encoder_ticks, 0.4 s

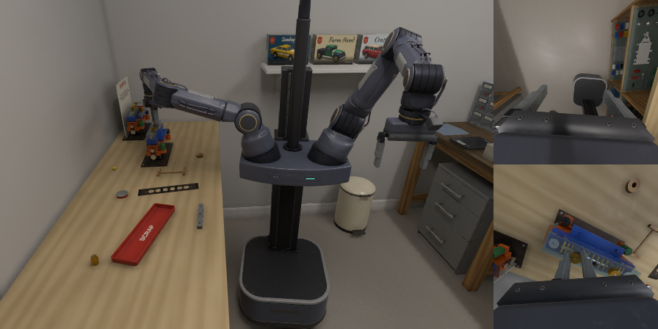R joints 85 53 -87 63 73 93 81, -182 -688 172, -1 0 -100, 76 65 0, 20. L joints -7 23 0 77 -20 83 10, 494 236 322, 0 0 -100, 0 -100 0, 110. Torso joints 573. Base. Camera 1243 -130 697, -88 -6 -47, -7 100 1
3013,2655,1063,2768,2874,3102,2969,20,1964,2305,2045,2928,1822,2993,2163,110,573,0,0,2048

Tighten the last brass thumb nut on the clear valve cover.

3012,2680,1019,2769,2914,3131,3560,15,1965,2305,2045,2929,1822,2992,2162,110,573,0,0,2048
